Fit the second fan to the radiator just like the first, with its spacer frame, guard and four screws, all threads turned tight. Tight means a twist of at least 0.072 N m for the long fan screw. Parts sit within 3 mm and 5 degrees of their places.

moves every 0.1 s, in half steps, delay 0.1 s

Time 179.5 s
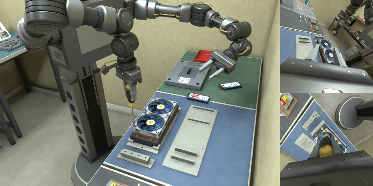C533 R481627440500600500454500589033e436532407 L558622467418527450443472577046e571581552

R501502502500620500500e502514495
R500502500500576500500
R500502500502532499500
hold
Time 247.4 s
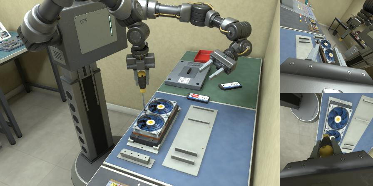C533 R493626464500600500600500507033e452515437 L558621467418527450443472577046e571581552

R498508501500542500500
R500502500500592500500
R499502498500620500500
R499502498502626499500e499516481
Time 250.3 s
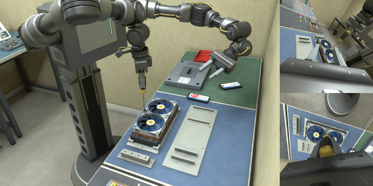C533 R493627464500600499493501600033e454533422 L558621467418527450443472577046e571581552

R500492500500458500500
R498494501500414500500e496484506
R497498499501390502500
R497500499501384502500
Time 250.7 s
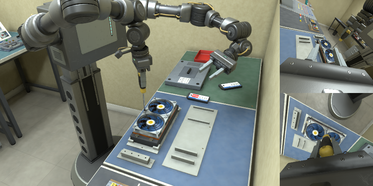C533 R493626464500600500466500594033e454532423 L558621467418527450443472577046e571581552

R500500500500384500500e497482510
R500498500500384500500
R497498499500384500500
R498498501500384500500e498482511
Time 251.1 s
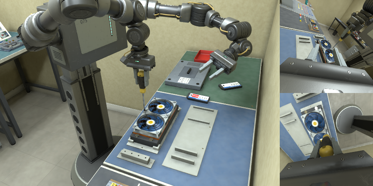C533 R493626464500600500409500541033e453529425 L558621467418527450443472577046e571581552

R499500498500386500500
R502500499500384500500
R502500499500382500500e498484513
R500498500500382500500
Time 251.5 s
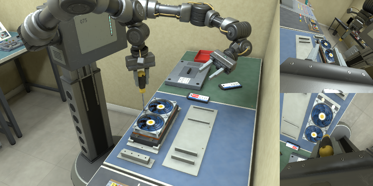C533 R492626464500600500407500463033e453526426 L558621467418527450443472577046e571581552

R497498499498384501500
R500498500500384500500
R500500500500384500500e499484515
R500500500500390500500
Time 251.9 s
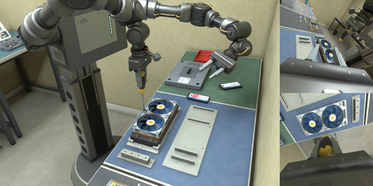C533 R493626464500600500462500407033e453523429 L558621467418527450443472577046e571581552

R500504500500428500500
R500508500500474500500
R500508500500512500500
R500504500500538500500
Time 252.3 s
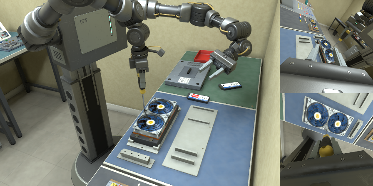C533 R493627464500600500513500401033e453521431 L558621467418527450443472577046e571581552

R498502501500574500500e502510493
R497502499500606500500
R497502499502624499500e502516487
R497502499502628499500
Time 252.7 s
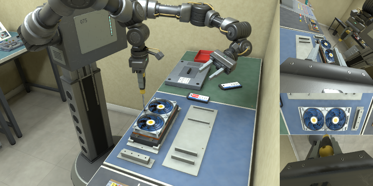C533 R493627464500600499469500405033e453523429 L558622467418527450443472577046e571581552

R498502501500630500500
R498502501500630500500
R500502500500628500500e503518490
R500502500502630499500
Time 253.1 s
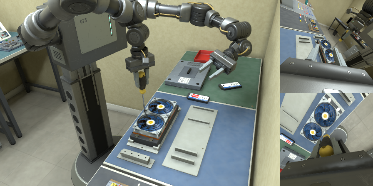C533 R493627464500600499407500462033e454526426 L558621467418527450443472577046e571581552

R498502501502630499500
R498502501502630499500e503518490
R500502500502626499500
R500502500500628500500
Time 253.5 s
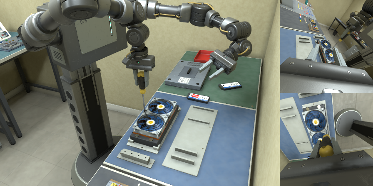C533 R492627464500600500412501547033e454530424 L558621467418527450443472577046e571581552

R500502500500628500500e505520490
R500502500502622499500
R500502500502584499500
R500500500500474500500
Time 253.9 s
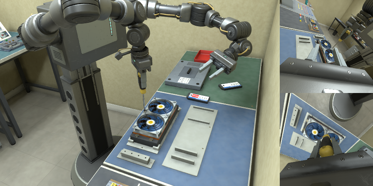C533 R493627464500600499477501597033e455533423 L558621467418527450443472577046e571581552

hold
hold
hold
hold
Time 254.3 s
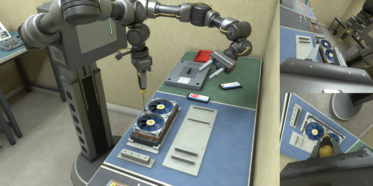C533 R493627464500600499466501594033e455533423 L558622467418527450443472577046e571581552

R499498498500506500500
R498496501500512500500
R498492501
R498486501
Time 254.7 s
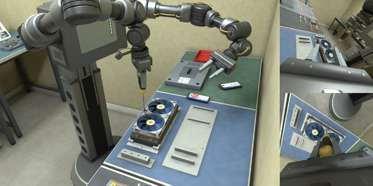C533 R493627464500600500470500595033e454533422 L558622467418527450443472577046e571581552

R500472500e489474506
R504458499501500497500
R519444493508498493500
R536438489518494485500
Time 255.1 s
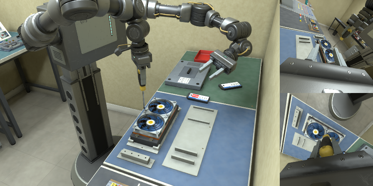C533 R493622464500600499471501596033e453529423 L558622467418527450443472577046e571581552

R559446481530490476500
R574464475536488470500
R586482473539488467500
R589500474538488463500e467568440
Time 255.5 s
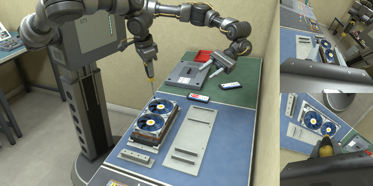C533 R503612461514597518465488593033e444530414 L558621467418527450443472577046e571581552

R590520478537488461500
R592538479537490461500
R593556481537490461500
R592566484535490462500
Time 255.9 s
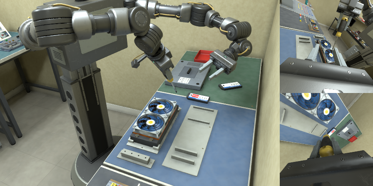C533 R521614456534584543453476585033e439546403 L558621467418527450443472577046e571581552

R583548493527494469500
R573520503518496479500 L498500501
R555492512509498488500 L490502497
R535478515 L479504490
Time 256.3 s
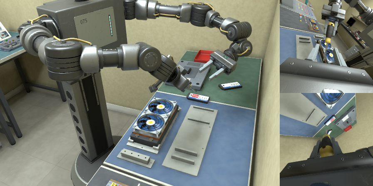C533 R538623454547565560443471577033e443566401 L558622466418527450443472577046e571581552

R517482511 L470508483
R505492502 L464510477
L461512476
L462512478
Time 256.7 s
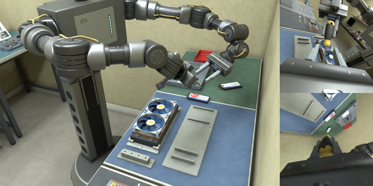C533 R543620456548564561442471576033e446566404 L553623464418527450443472577046e571585552

L468510482
L476508485500498500460
L487502492500498500460
L495502498500500500460
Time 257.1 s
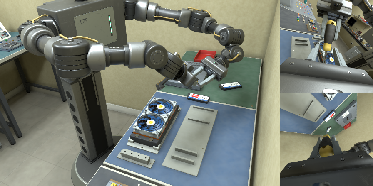C533 R543620456548563561442471576033e446566404 L547625460418527449443472577046e570590551

L500498500500500500460
L500500500500500500471
hold
hold
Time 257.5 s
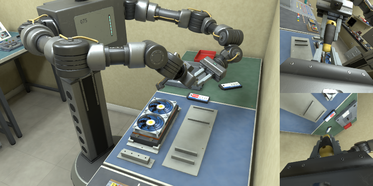C533 R543621455548564560442471576033e446566404 L546625459418527449443472577026e570590552

hold
hold
hold
R499498503502500499517
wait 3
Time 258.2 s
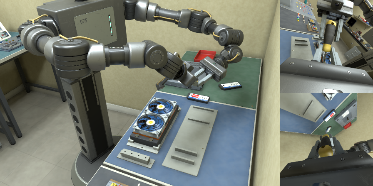C533 R543620456548563561442471576048e446566404 L546626459418527449443472577026e570590552

R495494491
R485482482 L500498500
R472464465e467468478
R457444447
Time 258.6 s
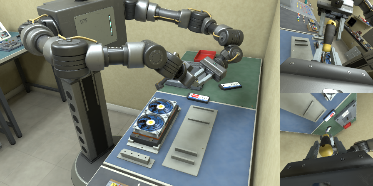C533 R542619454548563561442471576050e445565403 L546626459418527449443472577026e570590552

R437442433497502497500
R418456426492508496500
R402480423489516493500 L508502504501498497500
R394498426486520490500e370490452 L522506509504496492500
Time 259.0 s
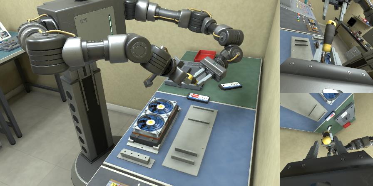C533 R530609442551564558444474578050e430558395 L546626459418527449443472577026e570590552

R389510428483522489500 L550514520508492482500
R390512431481524490500 L577522530514486474500
R390514431481524490500 L601532538518482468500
R389512430483524489500 L614542544519480463500
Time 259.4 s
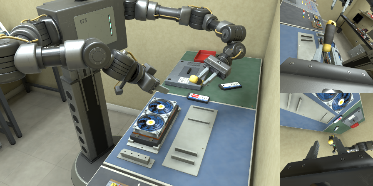C533 R509610427563565542455486588050e403557386 L555628462425538447436474572026e571585554

R389512430483522489500e358512501 L616548545520478461500
R389514428483522489500 L616554545520478461500
R389512430481524490500 L614560546519478463500
R387512428484524491500 L614566546519480463500
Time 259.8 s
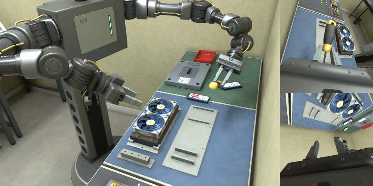C533 R487612413574563523470501595050e374561386 L578637471445562444421484559026e572578557

R392510431484522491500 L607572542517480466500
R400510434484522491500 L594578536516482469500
R414508446487518492500 L570586528513486476500
R440506462492512495500 L537586514
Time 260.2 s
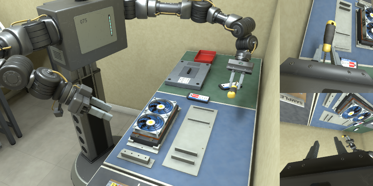C533 R465615399580560503486513598050e347567394 L599652480469579447411497546026e572578556

R465504479495508498500 L515588505
R488502490497504499500 L503586497
L499576498e482550468
L499558498e482540475
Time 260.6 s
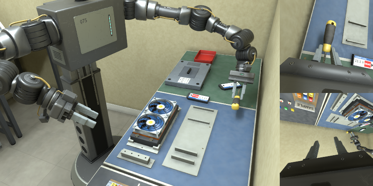C533 R456615394582557495493518598050e337570399 L605668482475582448410500544026e570587550

L500538500499498498500e489530483
L498526501
L498514501
hold
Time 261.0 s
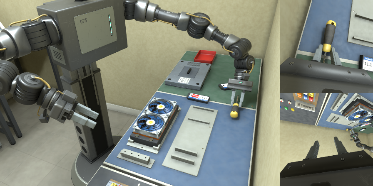C533 R456615393582557495493518598050e337570399 L604678482476582448410501543026e567594546

L500500500
hold
hold
L500498500500500500518
hold
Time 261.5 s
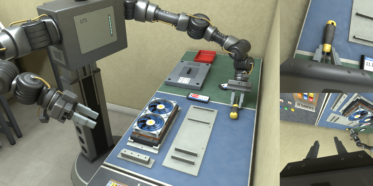C533 R456615393582557495493518598050e337570399 L604679482476582448410501543026e567594546

hold
hold
L500498500
L500484500
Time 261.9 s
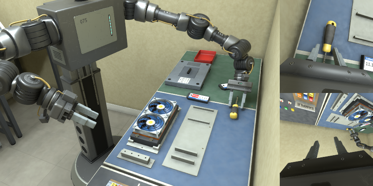C533 R456615393582557495493518598050e337570399 L604678482476582448410501543044e567594546

L500466500
L501446504
L503436509
L509424518
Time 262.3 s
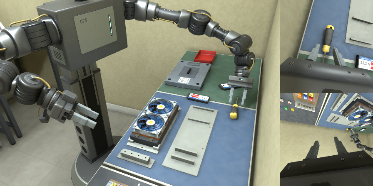C533 R456615393582557495493518598050e337570399 L605671482476582448410501543044e569590549

L511418526
L514412533
L515414535
L513432529
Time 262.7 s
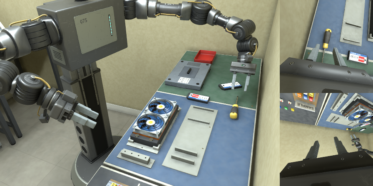C533 R456615393582557495493518598050e337570399 L607654488476582448410501543044e572580558

L509454520
L503476509
hold
hold
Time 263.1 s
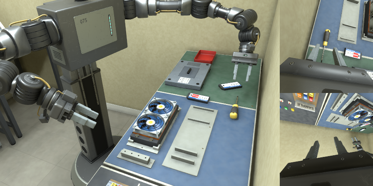C533 R456615393582557495493518598050e337570399 L609646491476582448410501543044e573573562

hold
hold
hold
hold
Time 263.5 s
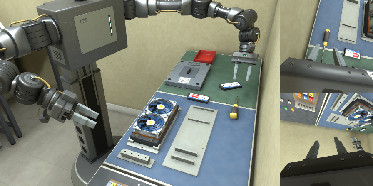C533 R456615393582557495493518598050e337570399 L609646491476582448410501543044e573573562

hold
hold
hold
hold
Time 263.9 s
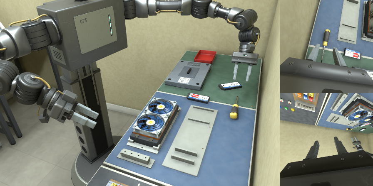C533 R456615393582557495493518598050e337570399 L609646491476582448410501543044e573573562

done
